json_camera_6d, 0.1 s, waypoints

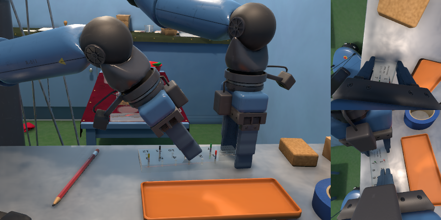R 43 66 555, 57 73 37, 18 33 -93, 2. L 128 77 596, -5 95 32, 18 33 -93, 60. Camera 276, 4 -95 -32
{"right": {"position": [0.043, 0.066, 0.555], "rotation": [0.800, -0.597, -0.056, 0.180, 0.328, -0.928], "gripper": 0.002}, "left": {"position": [0.128, 0.077, 0.596], "rotation": [0.983, -0.015, 0.182, 0.177, 0.325, -0.929], "gripper": 0.060}}

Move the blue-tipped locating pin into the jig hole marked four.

{"right": {"position": [0.044, 0.066, 0.555], "rotation": [0.803, -0.593, -0.063, 0.169, 0.327, -0.930], "gripper": 0.000}, "left": {"position": [0.128, 0.081, 0.597], "rotation": [0.981, -0.025, 0.195, 0.192, 0.327, -0.925], "gripper": 0.050}}
